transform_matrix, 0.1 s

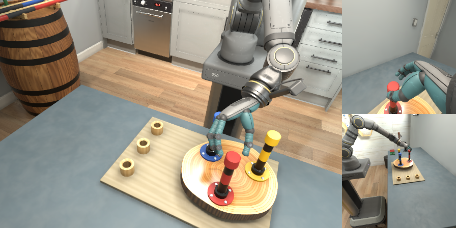R 644 120 212, 59 30 -75, 47 -88 2, 42, tips 13 12 105, 20 66 106, 5 66 105. Base. Camera 1002 128 577, -71 -30 -64, -43 90 6
matrix: 0.652 0.470 0.595 0.644 0.364 -0.883 0.298 0.120 0.665 0.022 -0.747 0.212; gripper: 0.042; thumb: 0.013 0.012 0.105; index: 0.020 0.066 0.106; middle: 0.005 0.066 0.105
base: 0.000 0.000 0.000

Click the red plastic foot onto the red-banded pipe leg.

matrix: 0.756 0.472 0.453 0.649 0.412 -0.881 0.232 0.115 0.509 0.011 -0.861 0.221; index: 0.021 0.067 0.106; middle: 0.005 0.066 0.106
